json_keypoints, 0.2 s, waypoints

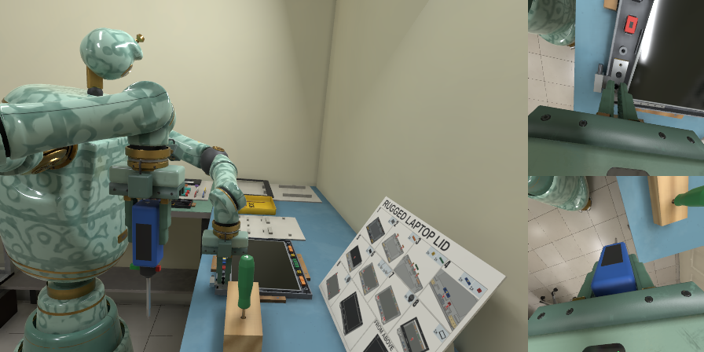R 363 -364 247, 0 0 -100, 100 1 0, 42. L 459 -98 35, 0 1 -100, 99 12 0, 8. Base. Camera 572 -924 488, -3 98 -21, 100 5 7
{"right": {"points": [362.7, -363.4, 367.0, 332.3, -364.1, 246.9, 394.2, -363.5, 247.2]}, "left": {"points": [459.0, -98.6, 155.2, 472.3, -96.1, 35.1, 444.9, -99.4, 35.2]}, "base": [0.0, 0.0, 0.000]}

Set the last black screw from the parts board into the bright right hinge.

{"right": {"points": [362.7, -362.7, 368.1, 337.3, -363.5, 248.0, 389.2, -363.0, 248.2]}, "left": {"points": [460.0, -98.3, 153.2, 473.1, -95.8, 33.3, 448.0, -98.8, 33.1]}}
